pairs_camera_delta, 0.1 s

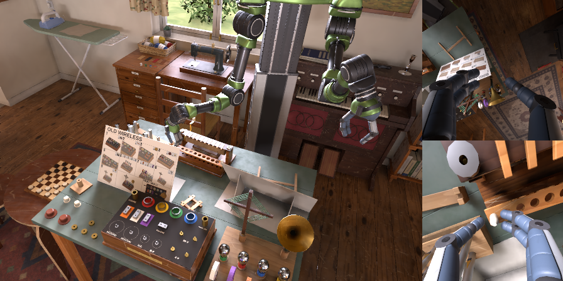R -208 12 1587, 0 79 61, 75 41 -53, 27, tips 0 -23 146, 12 22 146, -12 22 146. L 503 -17 988, 2 78 63, 57 51 -64, 44, tips 0 31 145, 12 -31 147, -12 -30 147. Base. Camera 1133, 3 -77 -64

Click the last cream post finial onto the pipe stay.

R: position x=+0 y=+1 z=+0 grip=-9 thumb thumb_x=+0 thumb_y=+5 thumb_z=+0 index index_x=+0 index_y=-3 index_z=+0 middle middle_x=+0 middle_y=-3 middle_z=+0 | L: position x=+0 y=+1 z=+0 grip=-1 thumb thumb_x=+0 thumb_y=+0 thumb_z=+0 index index_x=+0 index_y=+0 index_z=-1 middle middle_x=+0 middle_y=+0 middle_z=+0 | base forward=+0 left=+0 turn_left=+0.0
